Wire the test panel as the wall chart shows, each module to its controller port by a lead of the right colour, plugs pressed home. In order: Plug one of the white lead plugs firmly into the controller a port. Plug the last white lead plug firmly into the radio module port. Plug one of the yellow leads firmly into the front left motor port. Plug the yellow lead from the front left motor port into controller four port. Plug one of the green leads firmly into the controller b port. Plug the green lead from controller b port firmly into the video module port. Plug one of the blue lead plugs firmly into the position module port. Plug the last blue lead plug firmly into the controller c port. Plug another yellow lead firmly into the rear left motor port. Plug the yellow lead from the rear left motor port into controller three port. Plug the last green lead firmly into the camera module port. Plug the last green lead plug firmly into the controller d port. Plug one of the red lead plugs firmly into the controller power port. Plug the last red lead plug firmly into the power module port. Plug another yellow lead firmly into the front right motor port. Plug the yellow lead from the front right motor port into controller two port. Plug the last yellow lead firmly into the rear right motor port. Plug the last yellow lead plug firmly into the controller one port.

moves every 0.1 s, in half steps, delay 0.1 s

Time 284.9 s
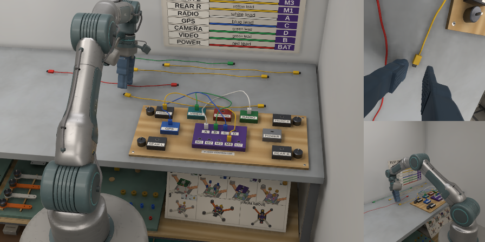C541 R443789628488592462472460413029e437695565

R497478498500534500500
R498478499502546501500
R500486500502552501500
R500490500500556497500
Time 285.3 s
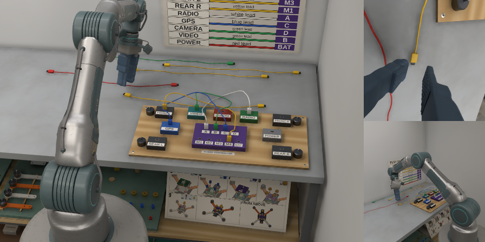C541 R443786628479592467450461423029e439693562

R499490502496556495500
R500492500493554492500
R503494500491552488500
R503494500487552488500
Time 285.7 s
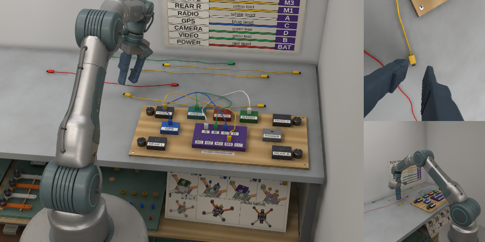C541 R443784629471592474422462451029e441690559

R503494500484552488500
R504496498483550490500
R504498498479550492503
R502498497478550493500
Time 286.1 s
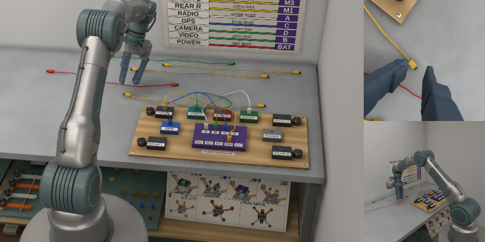C541 R444784629469592474407466489029e442690559

R501498498476550495500
R500496497476548499500
R501498498476548502500
R501500498475550503500
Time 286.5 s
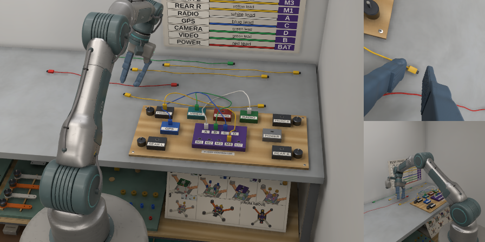C541 R444784629461587470409470530032e445694562

R498498499474550508500
R498498499474548511500
R500500500476548512500
R497500500478548516500
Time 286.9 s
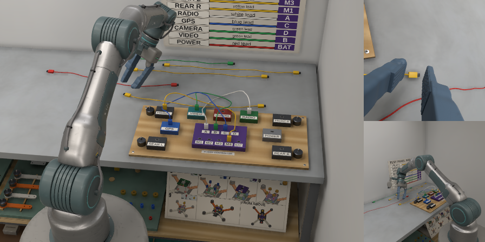C541 R445784629446579471429475566032e451699564

R497500500478548519500
R499500502480548520500
R500500503484548521500
R500500503487548523500
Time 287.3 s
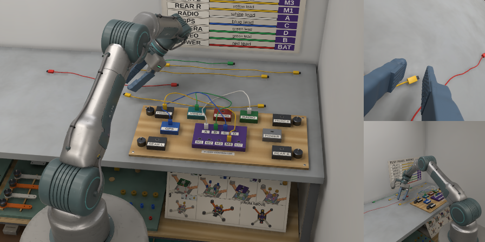C541 R444785630427566482460480590032e457701563

R499500504488548526500
R498502506489548527500
R501504506492548527500
R501504506495548526500
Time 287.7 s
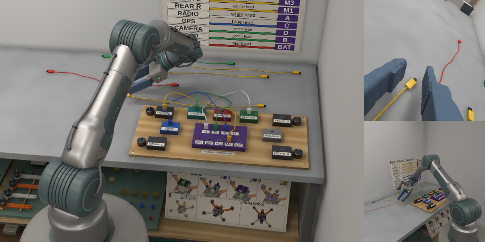C541 R444786632414550506498485599032e463699559

R501508506498546526500
R500516503500532517500
R500522500500518510500
R498514499
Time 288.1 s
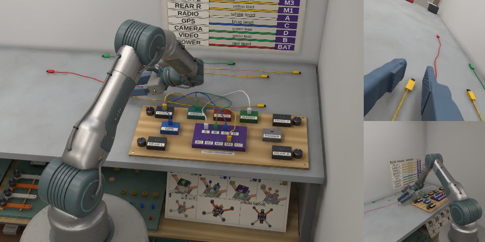C541 R445789633412536531528489595032e467698555

R498504499500502500500
hold
hold
R496500495500500500495
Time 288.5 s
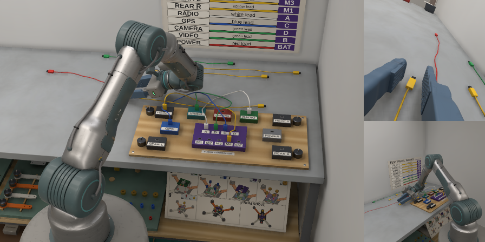C541 R445790633412536532531489595032e468698556

R496504492500500500491
R494506491
R493506492
R495508494
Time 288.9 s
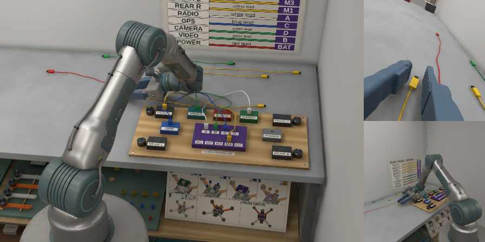C541 R444792632412536532531489595023e468699556

R498512496
R500512497
R498510499
R498506499
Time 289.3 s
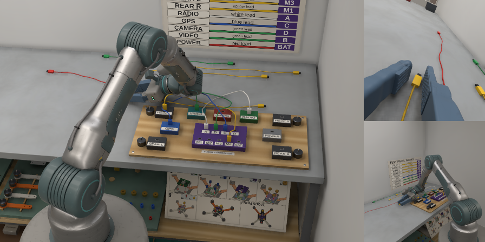C541 R444794632412535532531490595023e468700557

R498506499500500497477
hold
R498506499
hold
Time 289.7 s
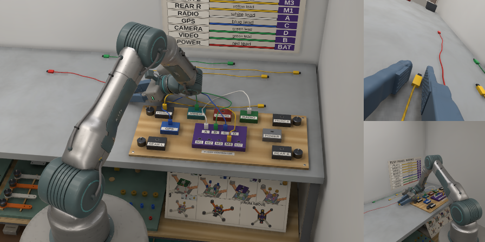C541 R444794631412536532530491595020e468700557

R500504503504502498500
hold
hold
hold
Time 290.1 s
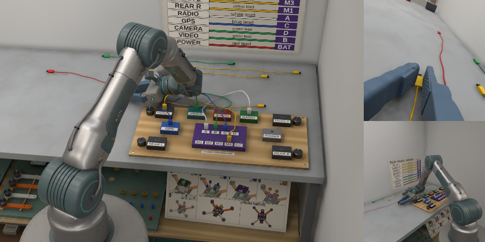C541 R444795631412535532531490595011e468700557

R484484501500500497500
R466466502500498497500
R438456503500496497500
R421462505499496494500
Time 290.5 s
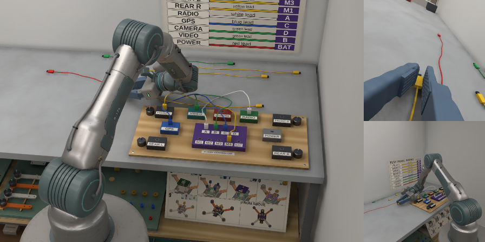C541 R439791632412537531530490595011e466697556

R410474507499494494500
R407482507499494494500
R406486509499496494500
R406486509499496494500
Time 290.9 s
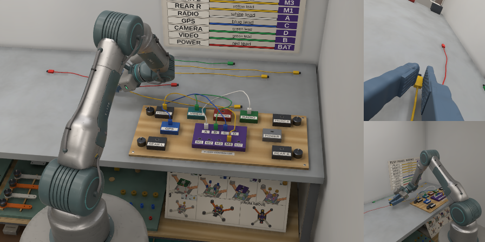C541 R420786634413541528526489596011e454690556

R407488507499494494500
R406488509499494494500
R406486509499496494500
R407484507499494494500
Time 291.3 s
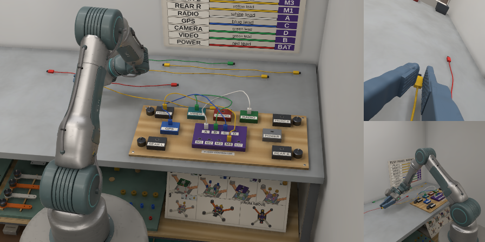C541 R399784636414545524521489597011e442687556

R408482506499492494500
R407480507499492494500
R408478506500490493500
R408476506500488493500
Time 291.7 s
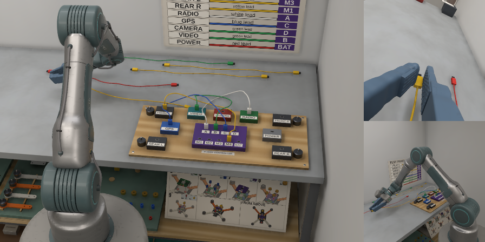C541 R379781638415549518515490598011e431685556

R409476504499488492500
R408474503499486492500
R410470500500484493500
R417468490500480490500
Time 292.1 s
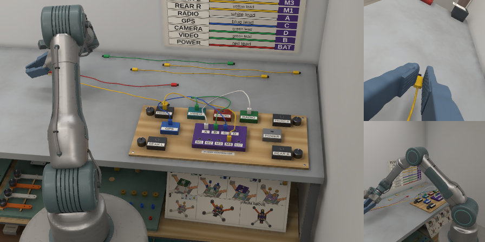C541 R360776639417555509504489599011e420684556

R450460467501472486500
R485452444502466481500
R520452430502462481500
R541456426502462481500
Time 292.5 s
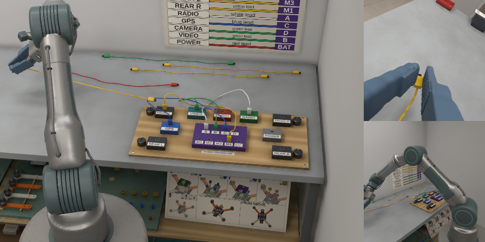C541 R351767631424564493482489598011e414682554

R554462425504464481500
R558464426504464481500
R565468431507464480500
R571476436507466480500
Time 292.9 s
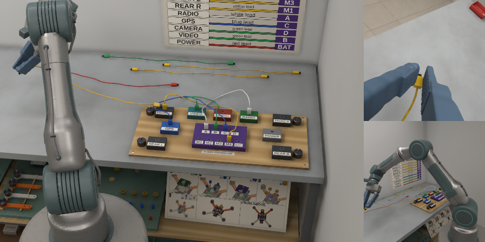C541 R362760616437574477455490589011e415675545

R579482439509470482500
R584488446509474482500
R589492449512476481500
R589494452513476482500
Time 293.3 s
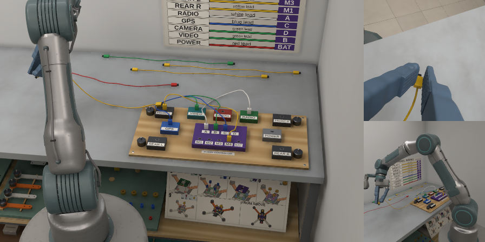C541 R379756604453584471437491577011e418668536

R589494452513476482500
R589494452513476482500
R589496452515476484500
R589496452516476485500
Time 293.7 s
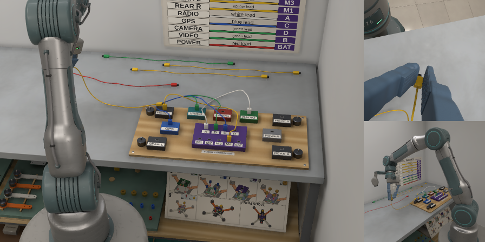C541 R398755594468591474424492564011e422662525

R589494455515476486500
R589494455515476486500
R588498456517478488500
R588500456518478489500
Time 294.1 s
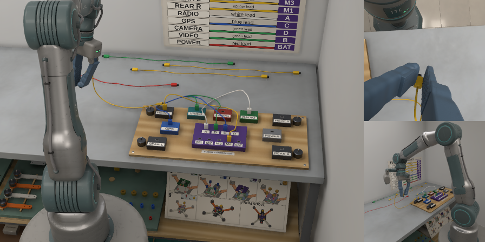C541 R416755585481596481413492549010e425657512

R588504456518478489500
R589508459518478489500
R589514462517480490500
R589518465518480493500
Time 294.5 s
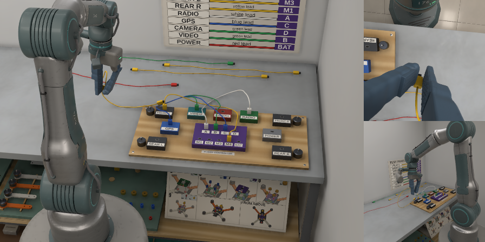C541 R435756577489599492406492533010e427654498

R589518465519480494500
R588518464519482494500
R587520465518482493500
R585522467518482493500
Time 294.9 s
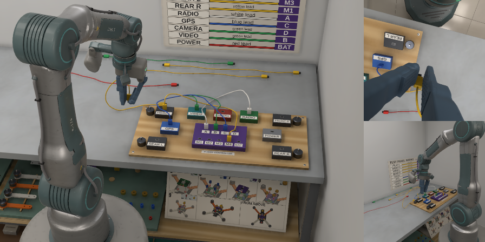C541 R454760570492600505402491519010e427653489

R584526466518482496500
R578534466517482498500
R559554475514486498500
R537574481510490497500
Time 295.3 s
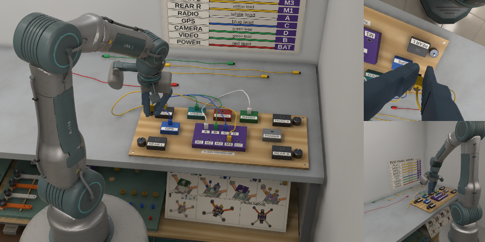C541 R471767564492598517400491504010e428653488

R514580485
R499574492503498500500
R492560497
R492544497
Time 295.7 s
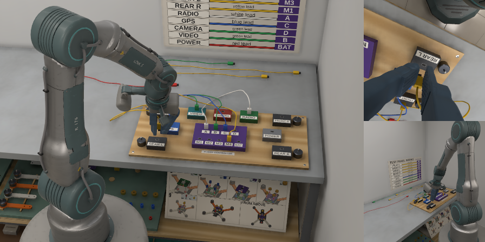C541 R473783562492598520400492500010e435654495

R492524497
R497506498
hold
hold
R495502496500502500500
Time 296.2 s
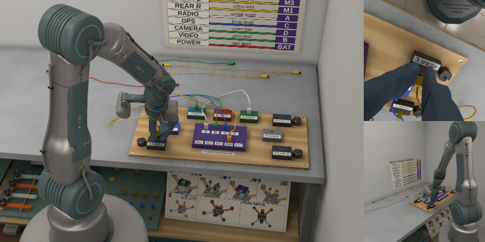C541 R472788562492598520400492500010e437655499

R491506496
R491508496
R496508499
R498506499
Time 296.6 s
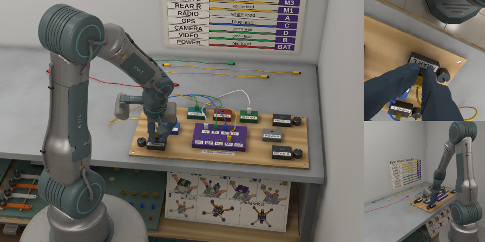C541 R471790562492598520400492501010e437655500

R498504499499500502500
R497504498
hold
hold
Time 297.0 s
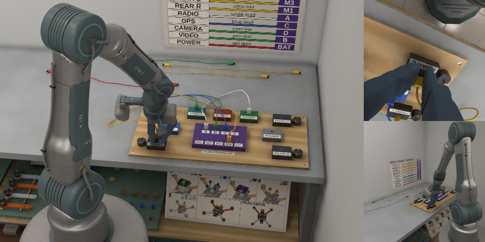C541 R471791562492598520400491501010e438655501

hold
R500502497496500502500
R500502497493500502500
R500502497494500501500
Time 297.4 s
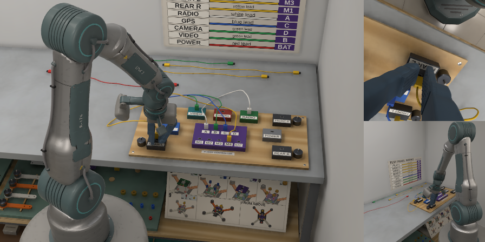C541 R471791562491598518400491501010e439656501

hold
hold
R498504496498494499500
R498504496498492499500
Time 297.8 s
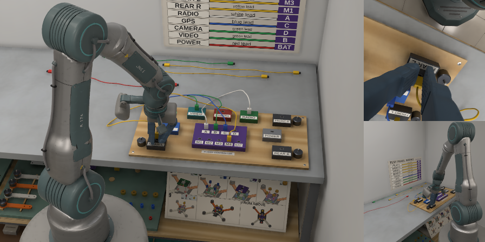C541 R471791562491598517400491501010e439656502

R497506498499504502500
R497506498499516502500
R497506498499510502500
R497504498500496500500
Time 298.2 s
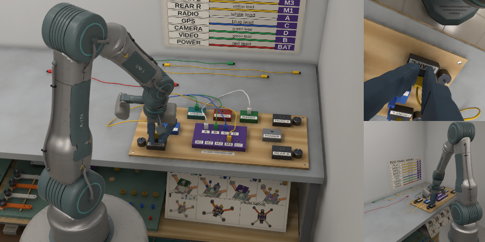C541 R471791562492598517401491505010e439656502

R498502499
R498498499500496500510
hold
hold
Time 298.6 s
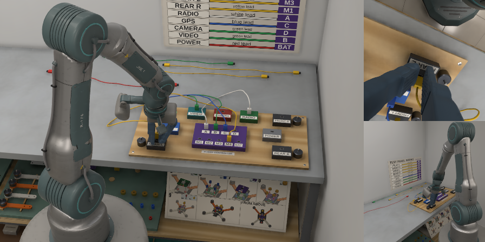C541 R471791562491598517400491502015e439656502

R500496497
hold
R497496498
R494496498498500499500
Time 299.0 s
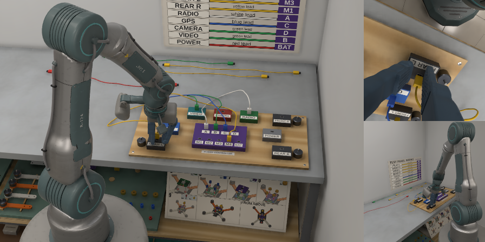C541 R471791562491598517400491501021e439656502

R494496498487502500500
R496494499474506501500
R499492502468508499500
R500492500467506497500
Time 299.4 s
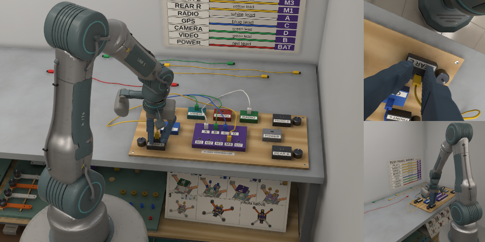C541 R470790562492600505401491505021e439656504

R498492499467506500500
R500494500470506500500
R503496500481504498500
hold
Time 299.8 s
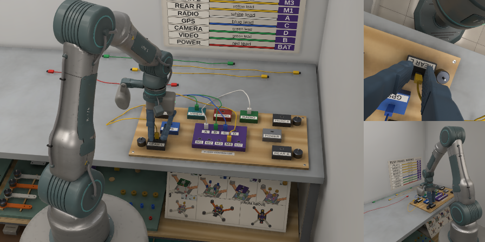C541 R471789563492598482401494511021e442659514

hold
R500498497500500500479
hold
hold
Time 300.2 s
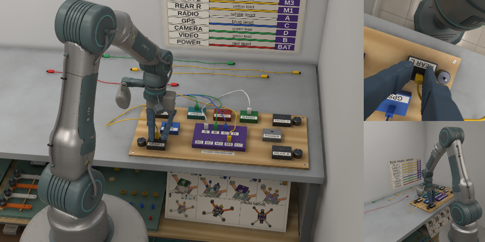C541 R471789562493598481401495512015e442660515

hold
hold
hold
R498498496514500498500
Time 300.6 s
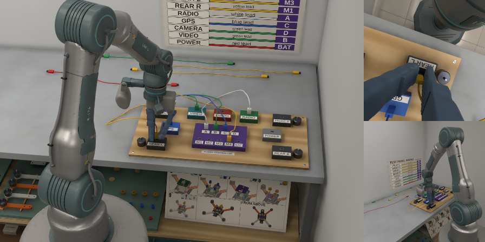C541 R471789562492598481401495512011e442660515

R499500494527500498500
R499502492531500496500
R499502492524500495500
R499504494511500498500
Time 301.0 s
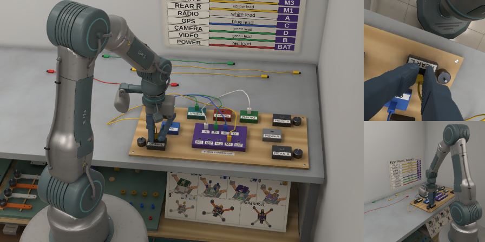C541 R471790562495600499401495511011e440657508

R498506496499500502500
R496514495493500502500
R496524492493500502500
R494530491495500504500
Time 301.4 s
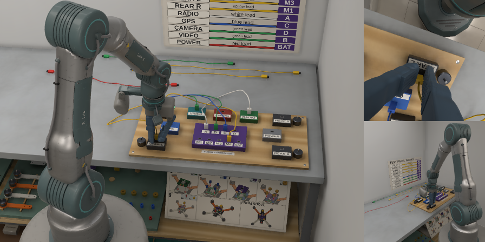C541 R471790562495600500401495511011e439657507

R493530490495500504500
R493530490
hold
hold
R495514494497500500500
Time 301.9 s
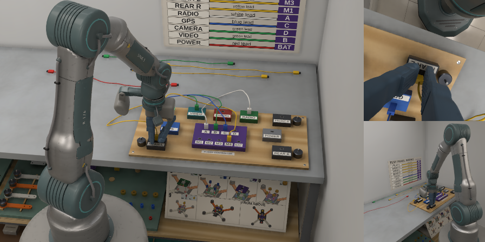C541 R471791562495600500401495511011e440657508

R498500496500500500510
R500498497500500500508
hold
R500496497
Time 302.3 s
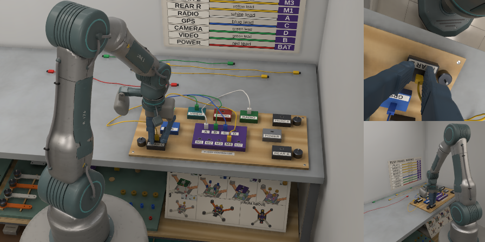C541 R471791562495600500401495511020e440657507

hold
hold
R497490498
R497472498
R498450499
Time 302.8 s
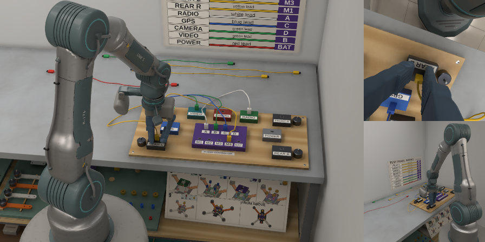C541 R471790562495600500401495511019e439657507

R497428500500492500500
R495414506500480500500
R488412519500464500500
R484422531497454500503
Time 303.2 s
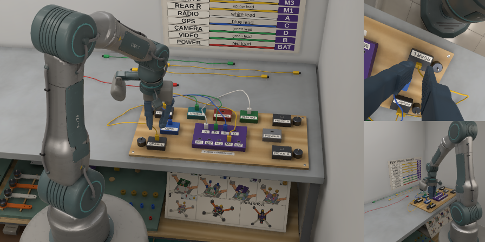C541 R470774563495600500400495501019e434655498

R482442537488450499503
R481460538481450496500
R481472538476452492500
R484480538474454488500
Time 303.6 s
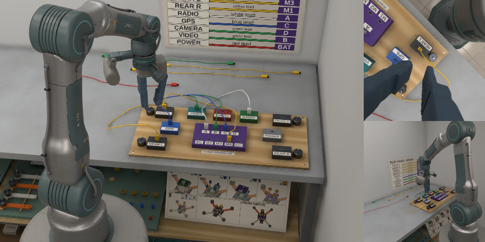C541 R467763571499599489406495465022e433655500

R484488538474456485500
R484494538474456485500
R485498539476456482503
R487502540478458479500
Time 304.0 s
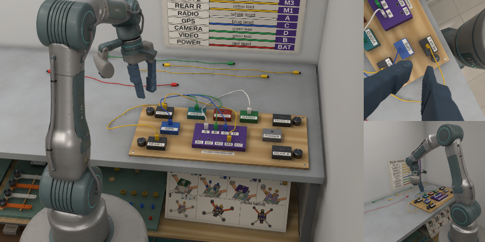C541 R464761580516595472423495437022e433658513

R485506539478458476500
R485510539479458474500
R487514540482458474500
R489518542483458472500
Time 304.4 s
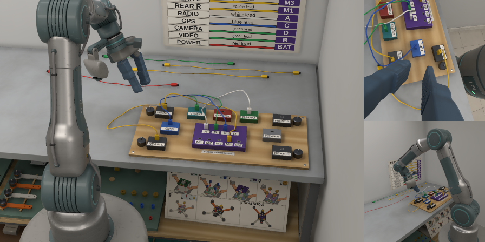C541 R461763589543584467445495417025e428662526

R490522540486458469500
R488526539489458469500
R488532539491460468500
R491538538493460467500
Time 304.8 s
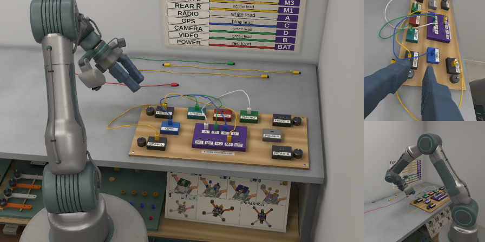C541 R459768598569568476472495404025e421668535

R492546537495460466500
R491554531497460468500
R492560524501464473500
R495560516501472478500
